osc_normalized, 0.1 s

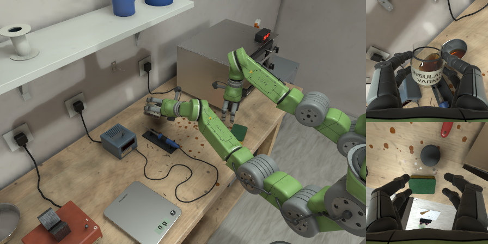R 580 -162 107, 0 0 -100, 31 -95 0, 69, tips 18 -42 146, 18 43 146, -18 43 147, -18 -43 146. L 838 29 126, 90 -4 -43, -33 -71 -62, 57, tips 18 37 146, 18 -36 147, -18 -39 147, -18 41 146. Camera 183 680 865, 46 -59 -67, -78 -62 1

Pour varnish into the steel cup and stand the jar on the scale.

[0.000, 0.000, 0.000, 0.000, 0.000, 0.000, -0.10, 0.000, 0.000, 0.000, 0.000, 0.000, 0.000, 0.000, 0.000, 0.000, 0.000, 0.000, 0.000, -0.035, 0.069, -0.008, -0.141, -0.029, -0.020, 0.34, 0.000, 0.000, 0.000, 0.000, 0.000, 0.000, 0.000, 0.000, 0.000, 0.000, 0.000, 0.000]
